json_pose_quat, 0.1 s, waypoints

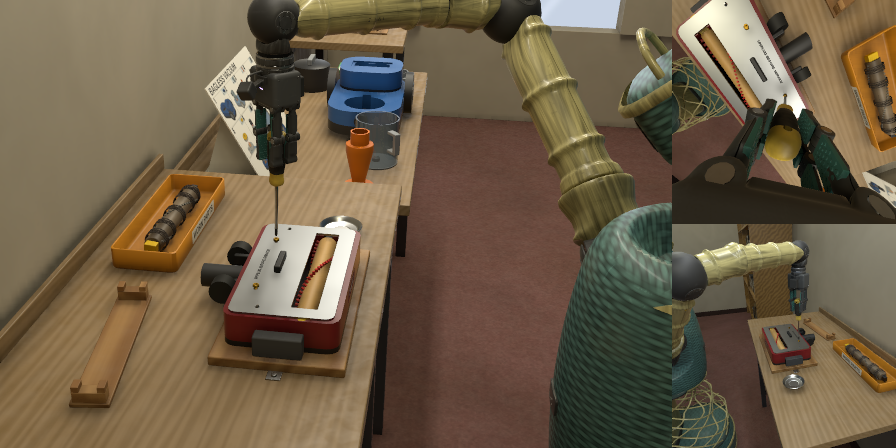R 676 -285 213, 0 0 -100, 67 -74 0, 31. Camera 432 1051 744, 9 -89 -44, -99 -11 2
{"arm": {"position": [0.676, -0.285, 0.213], "rotation": [0.002, -0.932, -0.362, 0.001], "gripper": 0.031}}

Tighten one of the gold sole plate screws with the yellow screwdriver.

{"arm": {"rotation": [0.002, -0.822, -0.569, 0.001], "gripper": 0.021}}
